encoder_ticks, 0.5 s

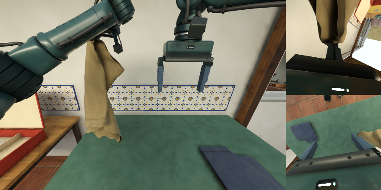R joints 152 22 -121 83 -35 98 -131, 402 -111 1331, 0 0 -100, 0 100 0, 110. L joints 118 13 -72 67 20 -115 61, 586 208 1489, 66 71 -24, -73 68 0, 3. Torso joints 454. Base. Head 0 22. Camera 122 0 1419, 93 0 -38, 0 -100 0
3774,2293,672,2992,1647,3158,559,110,3387,2191,1231,2806,2272,743,2747,3,454,0,0,2048,2049,2299

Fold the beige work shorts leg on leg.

3774,2293,672,2993,1647,3158,559,110,3387,2192,1230,2807,2271,743,2747,0,454,0,0,2048,2049,2301
